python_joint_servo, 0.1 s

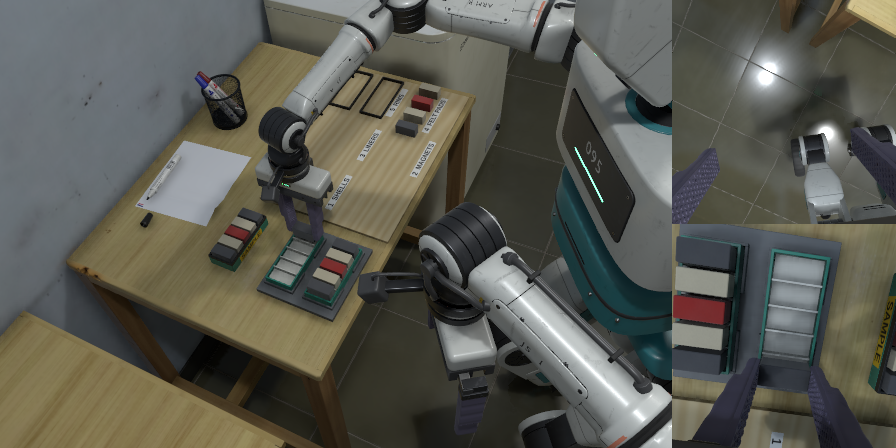R joints 97 33 -113 76 -79 73 -15, 553 -227 61, 0 0 -100, 82 -58 0, 46. L joints 127 49 -101 110 118 -98 61, 385 214 299, 0 0 -100, 0 -100 0, 128. Torso joints 304. Base. Camera 493 542 1036, 0 -62 -79, -99 13 -10
right.servo_j([1.693, 0.582, -1.973, 1.325, -1.386, 1.273, -0.262])
right.gripper.move(0.046)
left.servo_j([2.210, 0.862, -1.755, 1.927, 2.064, -1.715, 1.063])
left.gripper.move(0.128)
torso.move(0.304)
base.move(0.000, 0.000, 0.000)

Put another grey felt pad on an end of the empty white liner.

right.servo_j([1.681, 0.580, -1.975, 1.319, -1.392, 1.263, -0.263])
right.gripper.move(0.044)
